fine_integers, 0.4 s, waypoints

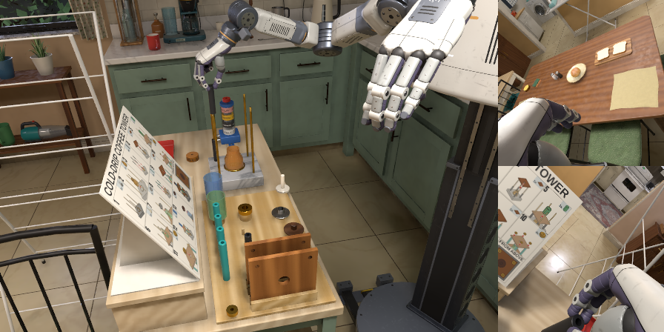R 381 -638 379, 2 -6 -100, 90 -44 5, 9, tips 15 35 123, 24 58 125, 6 59 125, -10 43 56, -22 42 50. L 539 57 562, 0 0 -100, -100 0 0, 96, tips 15 12 123, 21 -106 124, 4 -106 125, -13 -107 122, -28 -104 102. Base. Camera 999 305 773, -53 -67 -52, -76 64 -5
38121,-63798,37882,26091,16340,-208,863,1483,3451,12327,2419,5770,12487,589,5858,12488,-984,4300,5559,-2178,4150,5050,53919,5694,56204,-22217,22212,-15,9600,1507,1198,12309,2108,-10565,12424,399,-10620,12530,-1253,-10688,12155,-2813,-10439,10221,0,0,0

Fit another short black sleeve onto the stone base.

38169,-63783,36789,27813,13261,-314,0,1606,5337,11625,2184,4773,12111,512,4793,11924,-1000,4282,5573,-2108,4067,5105,53917,5698,56201,-22216,22212,-16,9600,1507,1197,12309,2108,-10565,12424,399,-10619,12530,-1252,-10688,12155,-2813,-10439,10221,3,-4,1
